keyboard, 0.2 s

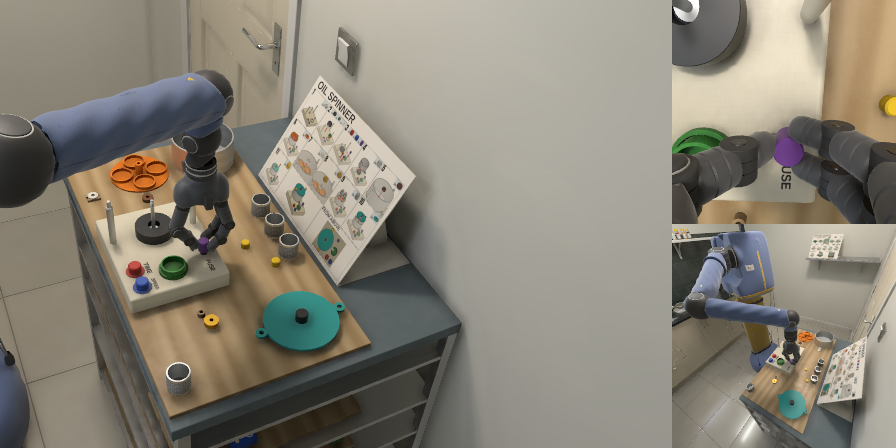R -167 1051 1125, -1 100 0, 89 1 45, 9, tips 0 -17 176, 15 13 176, -15 17 178. Base. Camera 1141, 7 65 75, 99 -11 0

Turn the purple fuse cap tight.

> w1 e21 x9 index 0 1 0 middle 0 -1 0
